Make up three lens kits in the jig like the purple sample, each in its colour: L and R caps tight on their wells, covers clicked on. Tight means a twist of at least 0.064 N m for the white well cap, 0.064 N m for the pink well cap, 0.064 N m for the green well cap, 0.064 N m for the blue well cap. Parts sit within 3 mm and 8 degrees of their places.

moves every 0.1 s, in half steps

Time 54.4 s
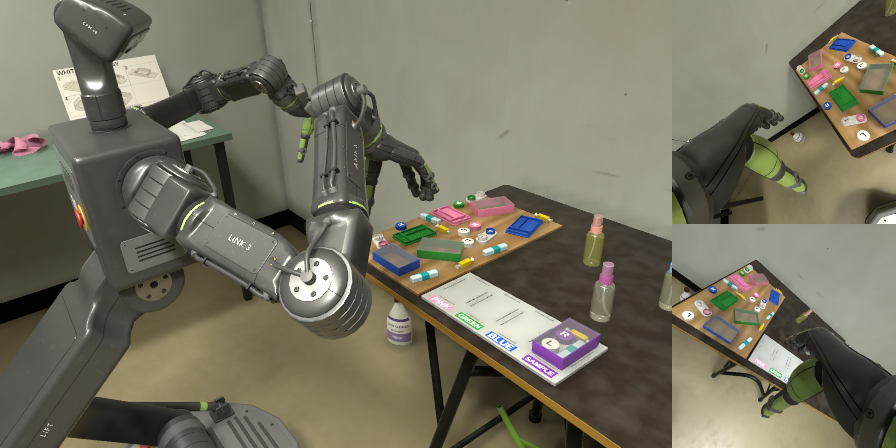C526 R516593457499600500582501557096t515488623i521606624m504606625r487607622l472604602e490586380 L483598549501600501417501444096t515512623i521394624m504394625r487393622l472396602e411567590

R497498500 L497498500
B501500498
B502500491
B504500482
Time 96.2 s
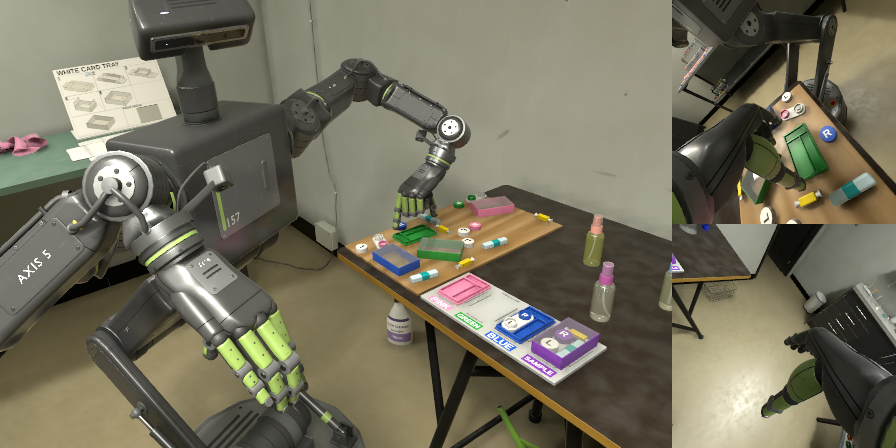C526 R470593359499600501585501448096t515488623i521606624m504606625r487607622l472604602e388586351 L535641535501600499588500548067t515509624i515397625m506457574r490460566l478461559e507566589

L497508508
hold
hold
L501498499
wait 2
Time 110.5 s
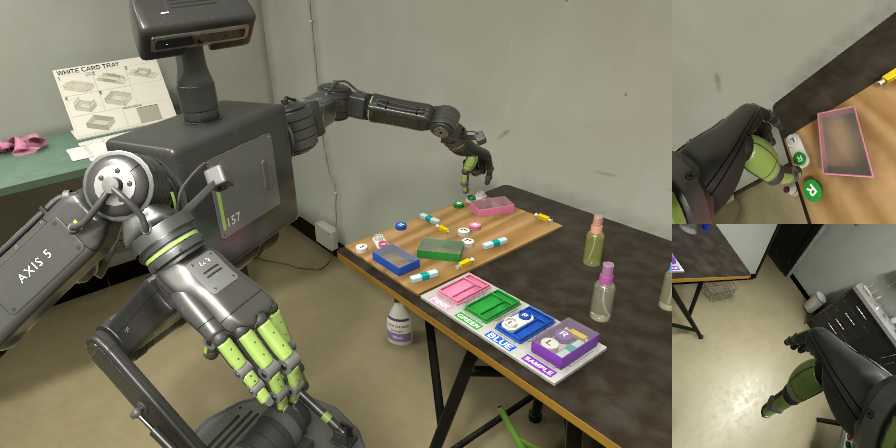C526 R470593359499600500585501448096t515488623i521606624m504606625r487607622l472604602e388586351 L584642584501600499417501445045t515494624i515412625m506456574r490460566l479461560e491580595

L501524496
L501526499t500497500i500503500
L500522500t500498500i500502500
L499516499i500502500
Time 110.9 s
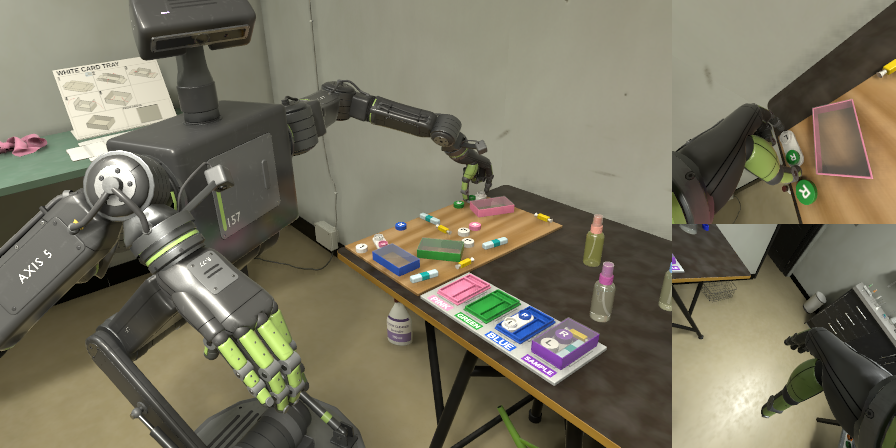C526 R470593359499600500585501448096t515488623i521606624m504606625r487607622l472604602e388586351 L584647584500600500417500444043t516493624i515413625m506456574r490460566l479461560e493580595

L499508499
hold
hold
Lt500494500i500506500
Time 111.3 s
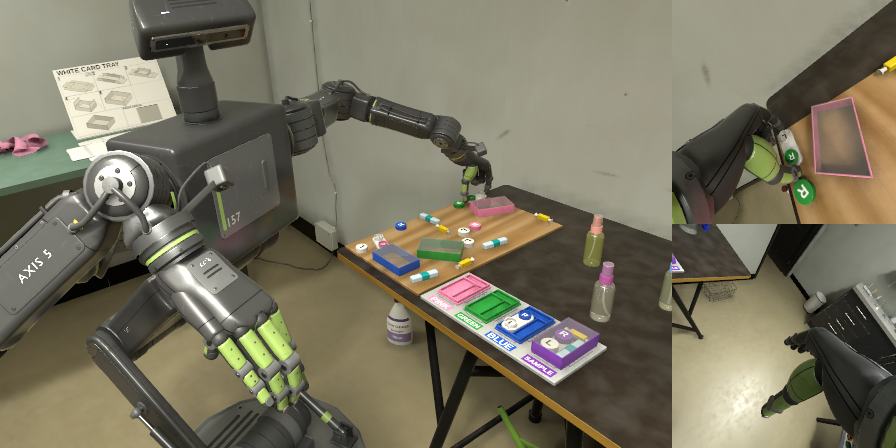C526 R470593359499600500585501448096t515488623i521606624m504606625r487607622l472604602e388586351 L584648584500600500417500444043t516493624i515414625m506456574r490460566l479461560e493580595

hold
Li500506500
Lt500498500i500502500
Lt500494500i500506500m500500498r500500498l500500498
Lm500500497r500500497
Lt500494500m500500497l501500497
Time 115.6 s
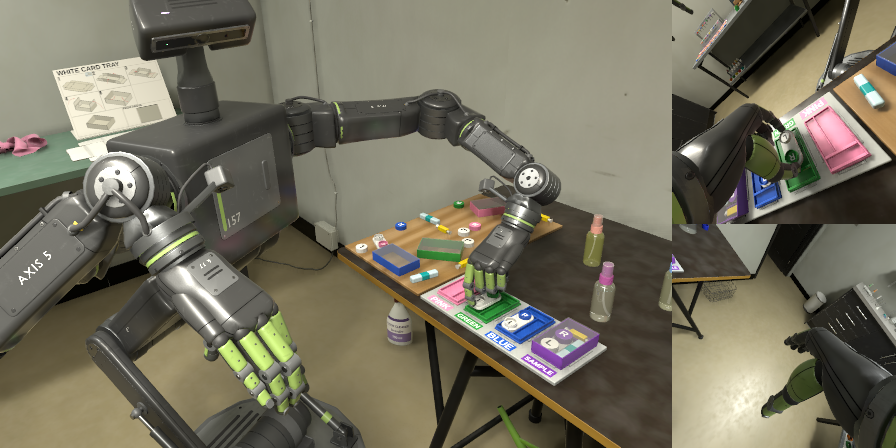C526 R470593358499600501585501448096t515488623i521606624m504606625r487607622l472604602e388586351 L559644459501600499584500555036t515488625i515418625m506456567r490458559l479459553e548577533

hold
hold
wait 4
L500498503
L499498504
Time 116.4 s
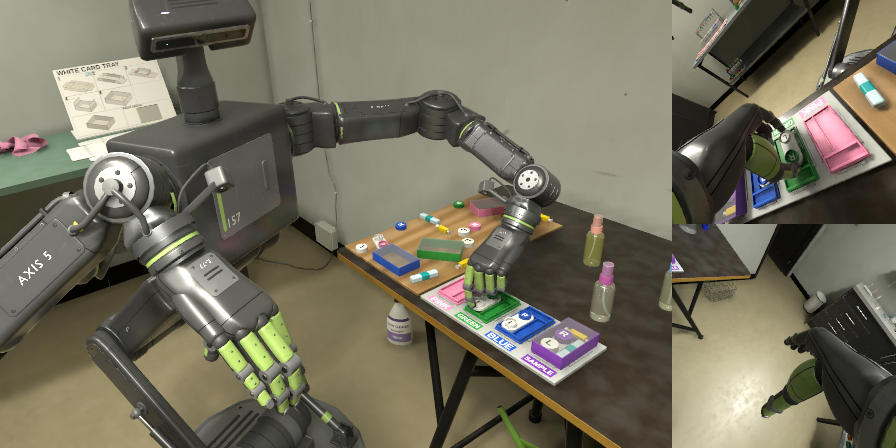C526 R470593358499600501585501448096t515488623i521606624m504606625r487607622l472604602e388586351 L559645459501600499583499555036t515488625i515418625m506456567r490458559l479459553e548578533

L499498504
L499498504
hold
hold
L503500497516502518500
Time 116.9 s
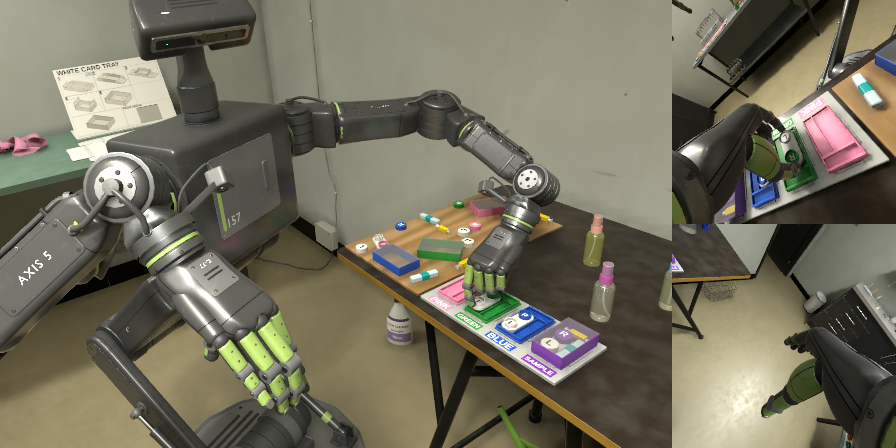C526 R470593358499600501585501448096t515488623i521606624m504606625r487607622l472604602e388586351 L559645459501600499583499555036t515488625i515418625m506456567r490458559l479459553e548577534

L506500494528502534500
L504502493521502527500
L501506499
L501504501t501494499
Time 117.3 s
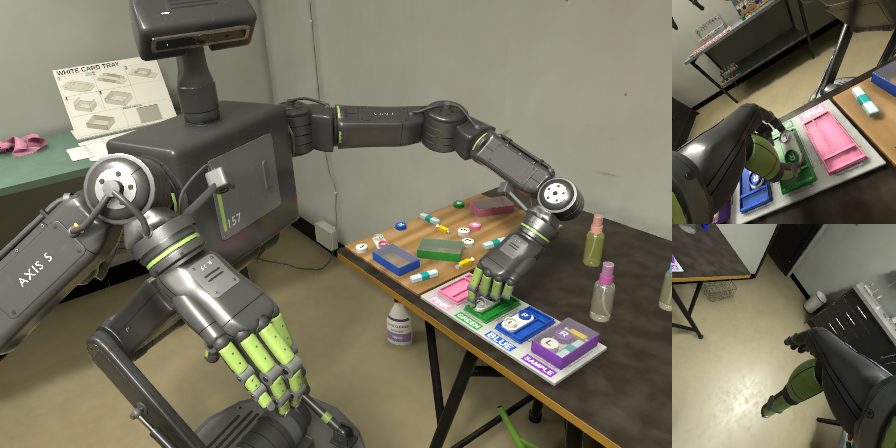C526 R470593358499600501585501448096t515488623i521606624m504606625r487607622l472604602e389586351 L559646459484598513584506554036t515489625i515418625m506456567r490458559l479459553e549581522

L504500501499500496500e500492497
L501500504490500487500
L497502506483500480500t501496500i500505500
L494500506487500485500t500499500i500502500
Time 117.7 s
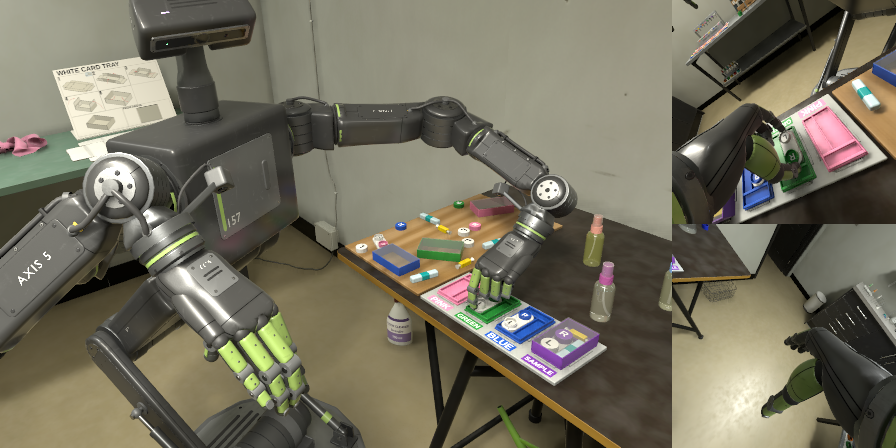C526 R470593358499600501585501448096t515488623i521606624m504606625r487607622l472604602e388586351 L560647459492599507584503554036t516488624i515418626m506456567r490458559l479459553e549579526

L497498503t500501500i500499500
Lt499503500i500497500
Lt499504500i500496500
Lt500503500
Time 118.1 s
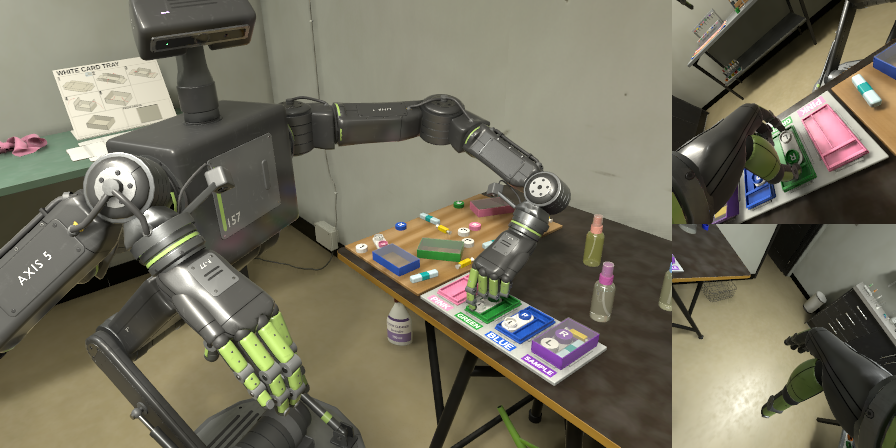C526 R470593358499600501585501448096t515488623i521606624m504606625r487607622l472604602e388586351 L560647459495600505584501554041t516491624i515415626m506456567r490458559l479459553e549579528

Lt500502500i500498500m500500503r500500502l500501502
Lm500500505l500501504
Lm500500506l500501504
Lt499500500r500500502l500501504
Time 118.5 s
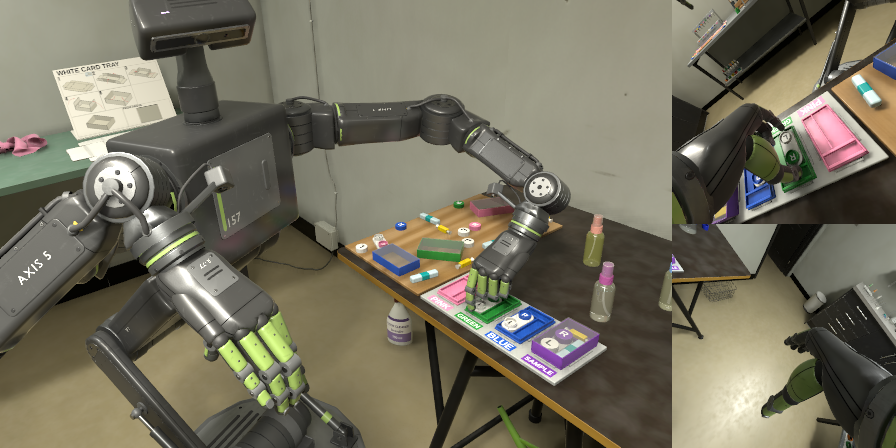C526 R470593358499600501585501448096t515488623i521606624m504606625r487607622l472604602e388586351 L560647459495600505584501554043t516493624i515414626m506456571r490458561l478460557e549579528

Lm500500503
Lr500500502
Lr500500502
hold
L499492501
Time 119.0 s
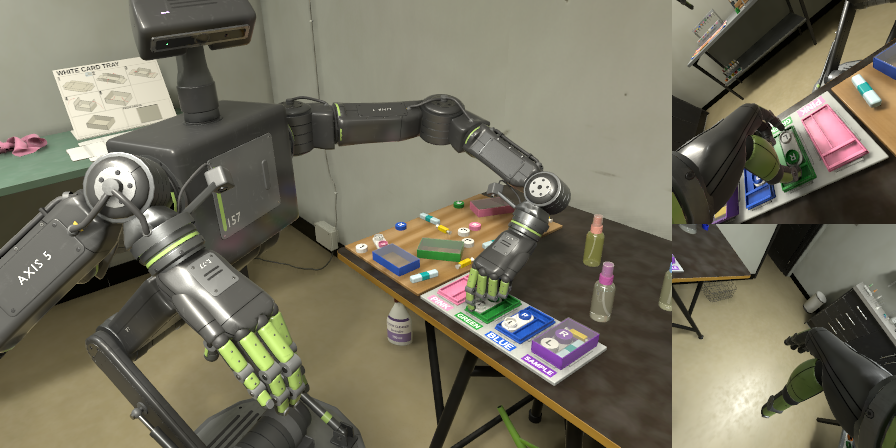C526 R470593358499600501585501448096t515488623i521606624m504606625r487607622l472604602e388586351 L560647459495600505584501554043t515493624i515414626m506456574r490458564l478461559e549579528

L499484501r500501501
L499472501
L500466503t500494500i500505500r500501502
L496462507t500488500i500511500
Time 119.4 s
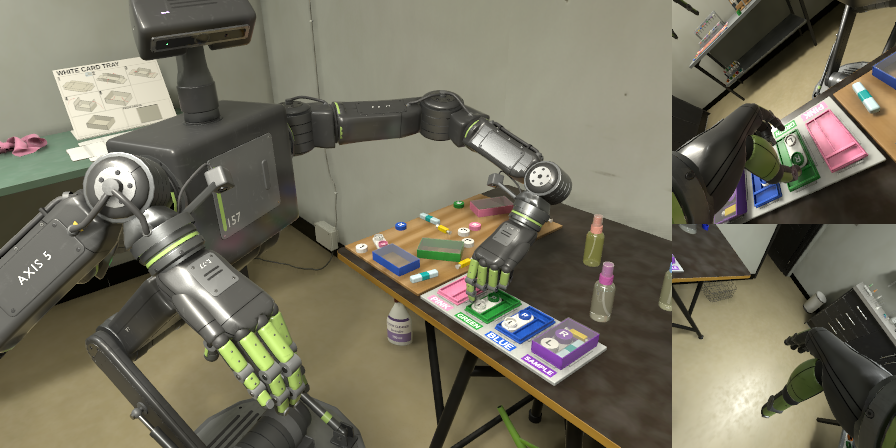C526 R470593358499600501585501448096t515488623i521606624m504606625r487607622l472604602e388586351 L560641459495600505584501554039t515490624i515416626m506456574r490459566l478461559e549577529

L489464517500502500500i500511500e499480521
L473470538499504499500t500490500i500512500e490476547
L456478564499508499500t500492500i500505500
L440488592497510500500t500498500i500505500
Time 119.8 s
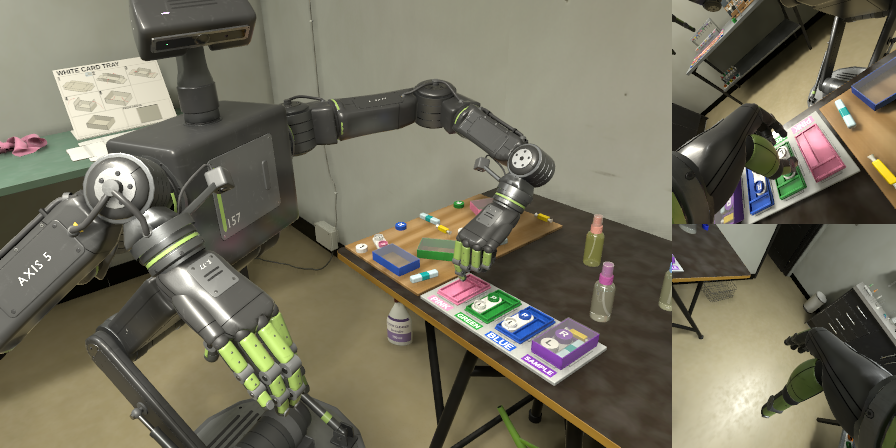C526 R470593358499600501585501448096t515488623i521606624m504606625r487607622l472604602e388586351 L554636467496600505586501551022t515479624i515428626m506456574r490459566l478461559e547573539

L428494609497512500500t501498500i500502500
L420498618497514500500t500498499i500506499e445500618
L419498619499516499500t501489498i501512497m500500498r500500497l501500498e435500613
L419498619499516499500t500499500i500499500m499500500r499500500l501500500e423506609
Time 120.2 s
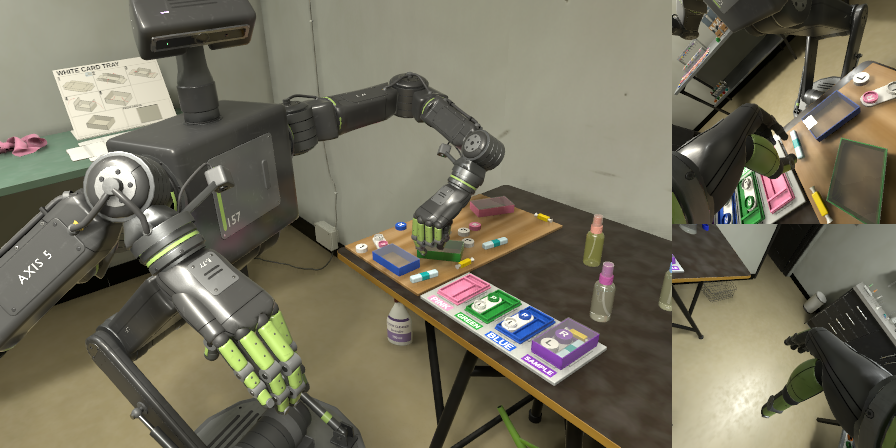C526 R470593358499600501585501448096t515488623i521606624m504606625r487607622l472604602e388586351 L536635494499600502591500541011t515472623i516437624m506456573r490459565l479461558e536573564

L419502619499514499500m500500501e410512605
L421508614497514500500i499493501m500500501r500500501
L427514605497514500500
L441520588499510499500
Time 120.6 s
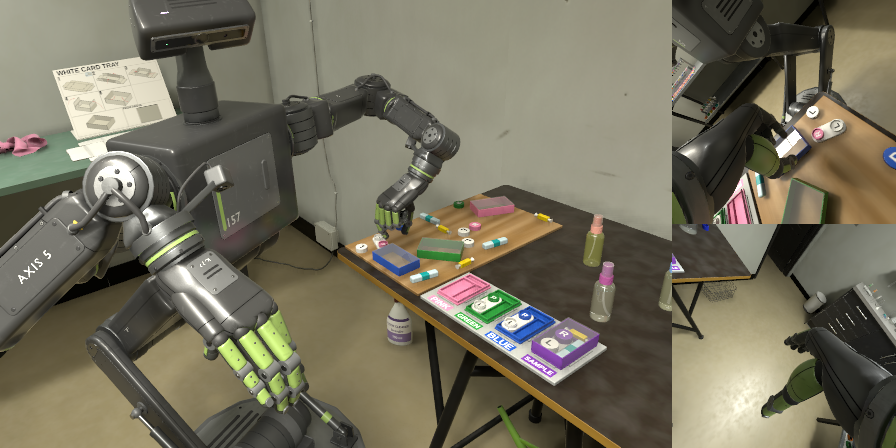C526 R470593359499600501585501448096t515488623i521606624m504606625r487607622l472604602e388586351 L520638517501600500595499532018t515476624i515430625m506456574r490460566l479461559e515576584

L455522568500508500500
L473520541501506501500
L487514518
L497506506
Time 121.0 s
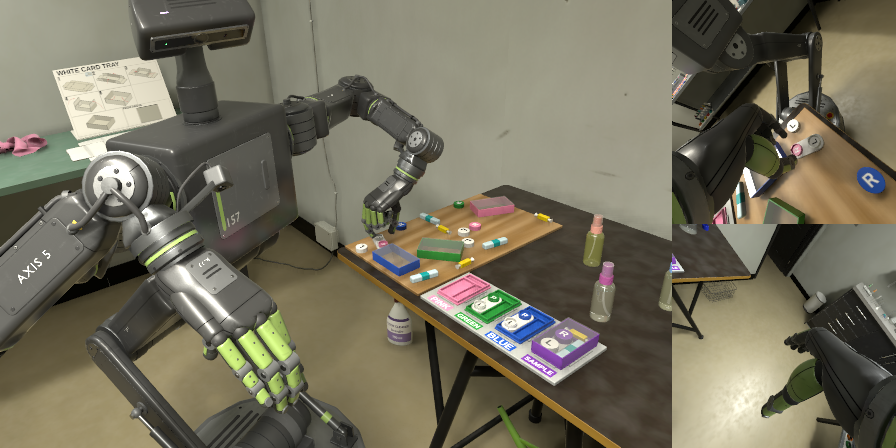C526 R470593359499600501585501448096t515488623i521606624m504606625r487607622l472604602e388586351 L515641525501600500596499529018t515476624i515430625m506456574r490460566l479461559e504577590

hold
L500500500
hold
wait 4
L503500497
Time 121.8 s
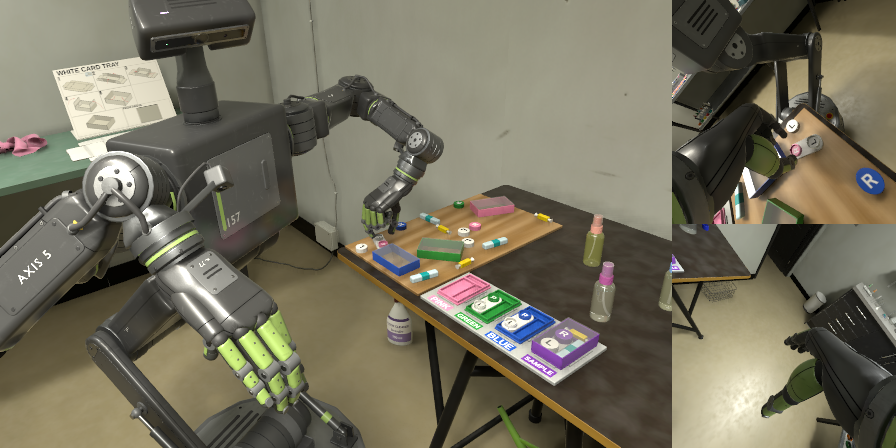C526 R470593359499600501585501448096t515488623i521606624m504606625r487607622l472604602e388586351 L515642525501600500596499529018t515476624i515430625m506456574r490460566l479461559e504577590

hold
hold
hold
L501506499500502500500
L503514500499504499500
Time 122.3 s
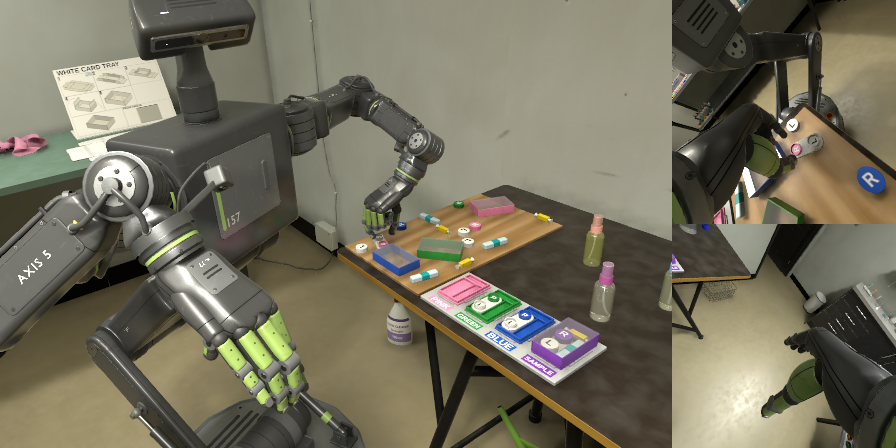C526 R470593359499600501585501448096t515488623i521606624m504606625r487607622l472604602e388586351 L515642524501600500596499529018t515476624i515430625m506456574r490460566l479461559e505577590

L503522500
L500526500t500498500i500503500
L500522500t500496500m500500499
L501514499t500498500m500500501
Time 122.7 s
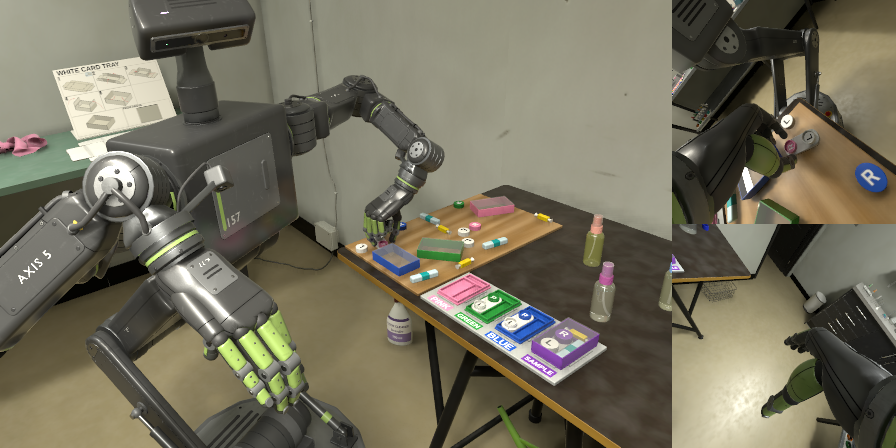C526 R470593359499600501585501448096t515488623i521606624m504606625r487607622l472604602e388586351 L515647524501600499596499528015t515475624i515432625m506456574r490460566l479461559e507577589

L501508499t500496500i500503500m500500499
L500502500t500501500i500499500m500500501
Lt500501500i499500500
Lt500496500i500504500
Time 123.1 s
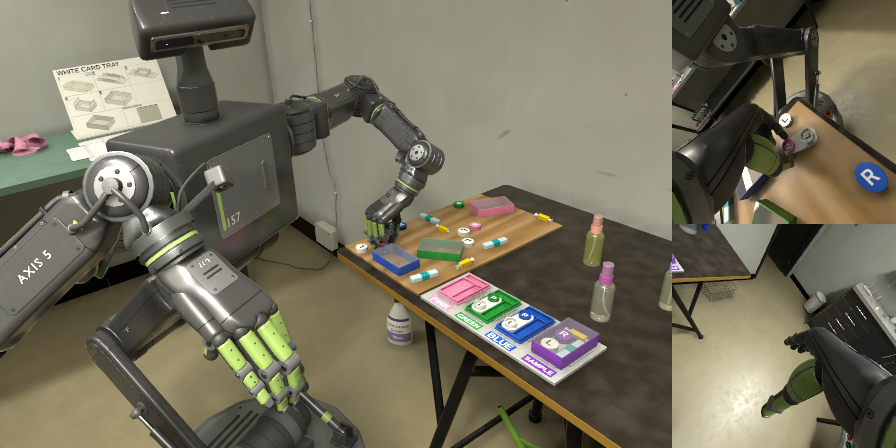C526 R470593359499600501585501448096t515488623i521606624m504606625r487607622l472604602e388586351 L515648524501600499596499528014t515473624i515432625m506457574r490460566l479461559e507577589

Lt500496500i500504500
Lt500496500i500505500
Lt500499500i500502500
Lt500494498i501506498m500500498r500500498l500500499
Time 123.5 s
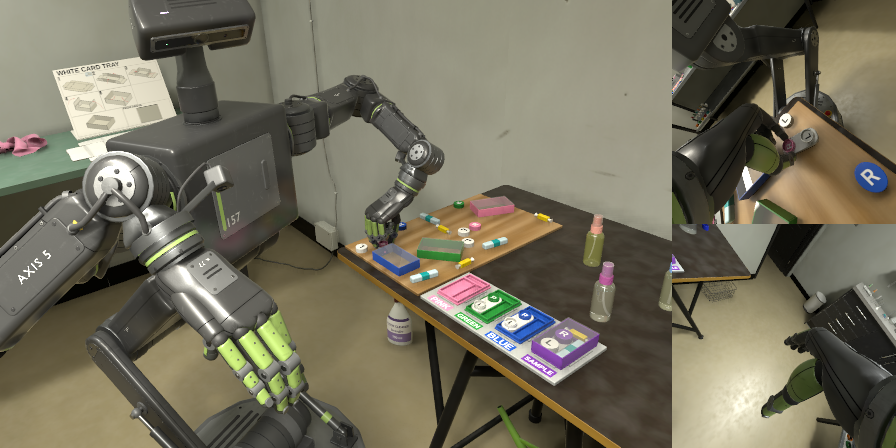C526 R470593359499600501585501448096t515488623i521606624m504606625r487607622l472604602e388586351 L515648524501600499596499528010t515471625i515435626m506457574r490460566l479461559e507577589

Lt500493498i501506498m500500497r500500497l500500497
Lt500492498i501507498m500500497
Lm500500497r500500497l501500497
Lt501494499i501506499m500500497r500500497
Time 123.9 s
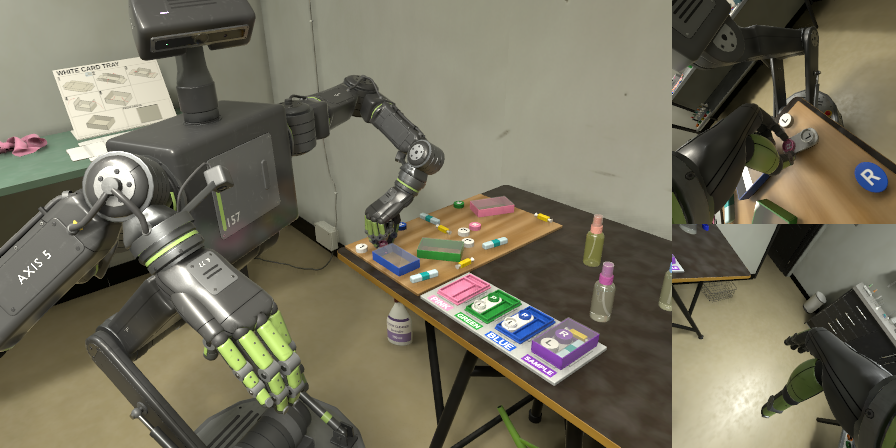C526 R470593359499600501585501448096t515488623i521606624m504606625r487607622l472604602e388586351 L515648524501600499596499528008t515470624i515437625m506456571r490460562l479461556e507577589

Lt500496499i500504499m500500497l500499498
Lm500500497r500499498
hold
L501492499t501496499
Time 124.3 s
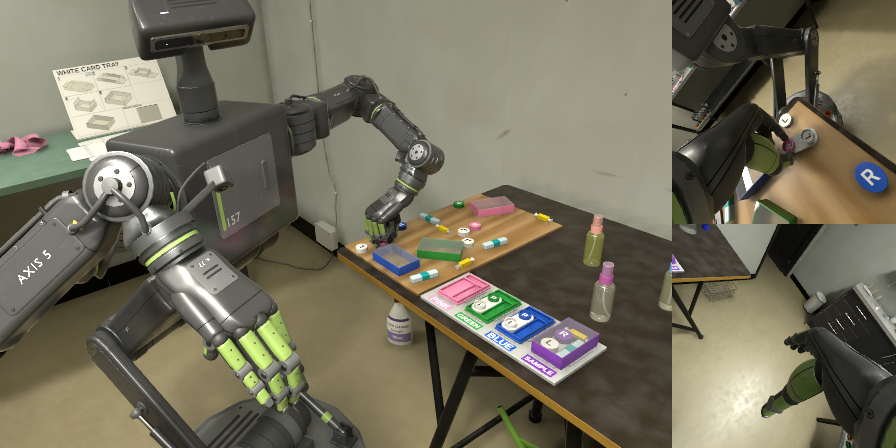C526 R470593359499600501585501448096t515488623i521606624m504606625r487607622l472604602e388586351 L515648524501600499596499528008t515470624i515437625m507456567r490459560l479460554e507577589

L501482499
L500470500
L500462500
L504458496501494501500
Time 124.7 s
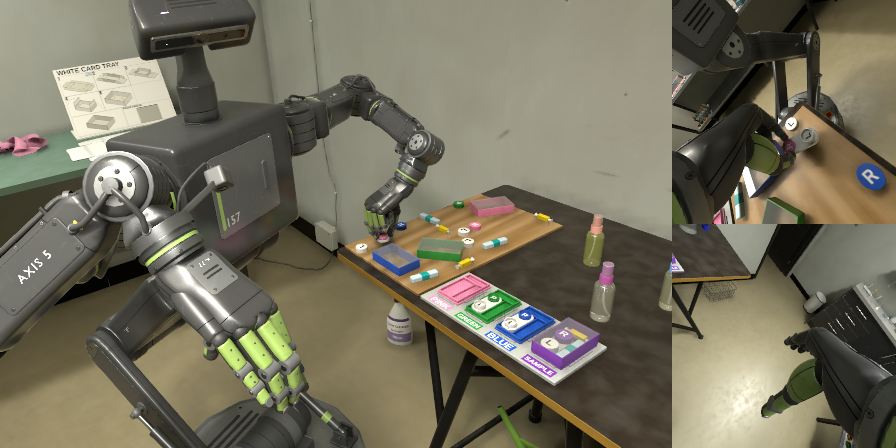C526 R470593359499600501585501448096t515488623i521606624m504606625r487607622l472604602e388586351 L516642524501600499596499528009t515470624i515437625m507456567r490459560l479460554e505576590

L508460489500488500500
L522468472500470500500e499508499
L537478455500448500500
L553488438500424500500
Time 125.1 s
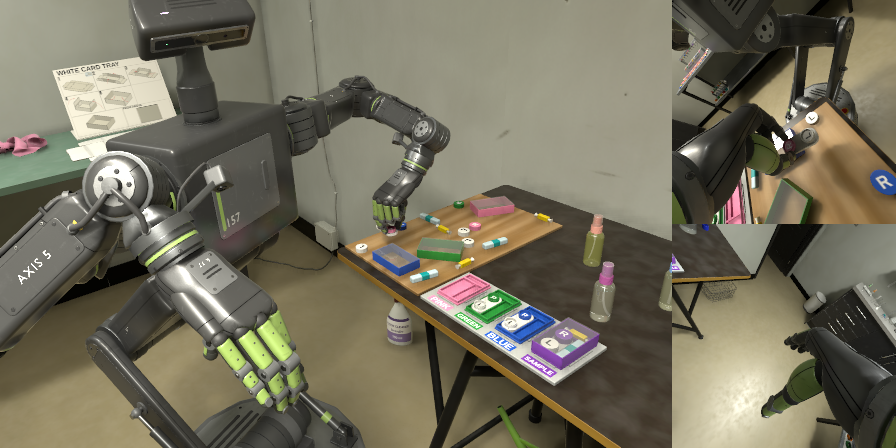C526 R470593359499600501585501448096t515488623i521606624m504606625r487607622l472604602e389586351 L521636517501600500584499554009t516470624i515437625m507456567r490459560l479460554e506577590

L563496425500408500500
L568500418500402500500
L568500418499404499500t500495499
L563500425499410499500t500494499i501505499
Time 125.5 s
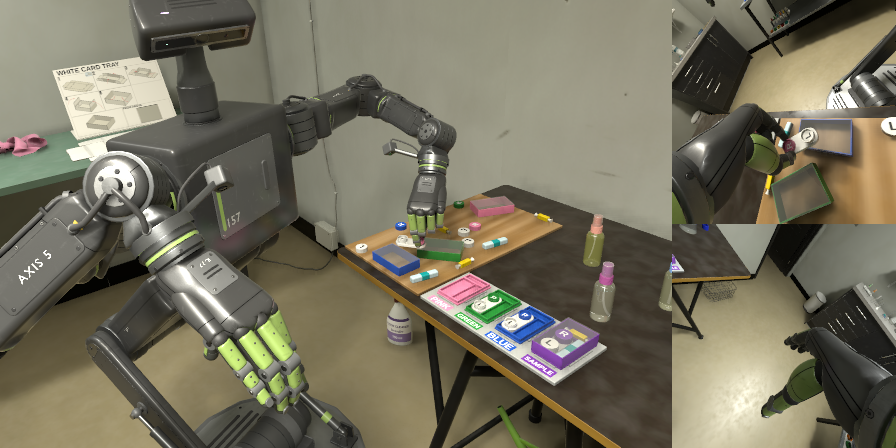C526 R470593358499600501585501448096t515488623i521606624m504606625r487607622l472604602e389586351 L536635500501600501529499596008t515470624i515437625m507456567r490459560l479460554e510576588

L556500432499418499500t500493499i501506499m500500499
L551502438499424499500t500493498i501507498r499499499l500499499
L548506440499428499500m500499498r499499498
L545508443499432499500t501493498i501508498l500499498
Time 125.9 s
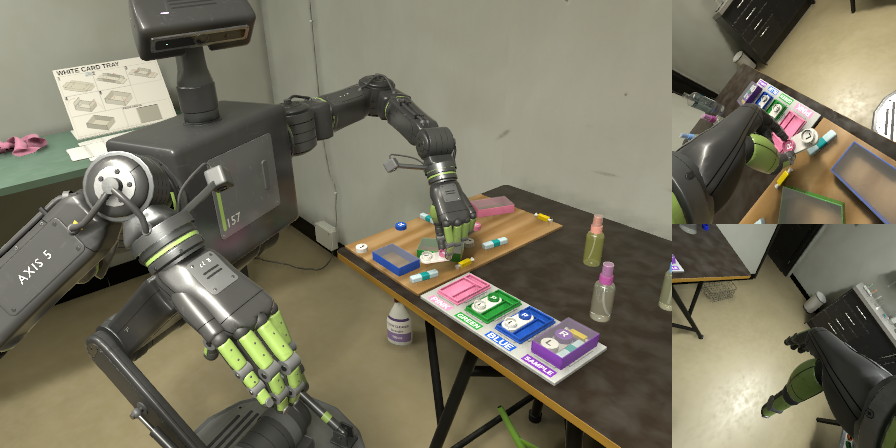C526 R470593358499600501585501448096t515488623i521606624m504606625r487607622l472604602e389586351 L546636487500600501474499597008t515470624i515437625m507456566r490458559l478459553e518576582

L541512447499438499500e554496457
L537516455500446497500e552496453
L528520466500460497500e541498462
L514524480499478499500e524502476
